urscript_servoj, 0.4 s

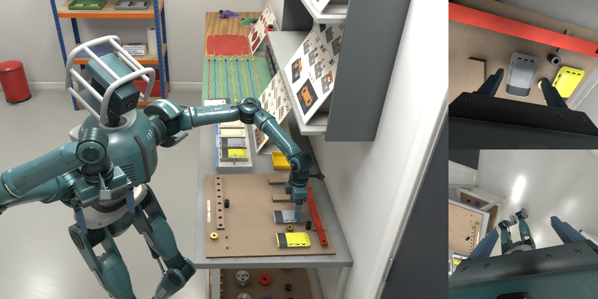R joints 150 58 -111 100 -53 115 -118, 349 -305 402, 0 0 -100, -30 -95 0, 110. L joints 99 47 -114 72 -78 75 61, 552 351 64, 0 0 -100, 62 -78 0, 78. Torso joints 393. Base. Camera 999 -727 1094, -48 67 -56, 81 59 1
servoj([2.6262, 1.0054, -1.9414, 1.7393, -0.9278, 2.0035, -2.0669]) # right
rq_move(0) # right
servoj([1.7212, 0.8181, -1.9859, 1.2509, -1.3682, 1.3147, 1.0586]) # left
rq_move(74) # left
set_torso([0.393])
set_base([0.000, 0.000, 0.0000])

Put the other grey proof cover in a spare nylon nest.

servoj([1.6846, 0.8146, -1.9896, 1.2439, -1.3788, 1.2783, 1.0581]) # left
set_base([0.000, 0.000, -0.0001])
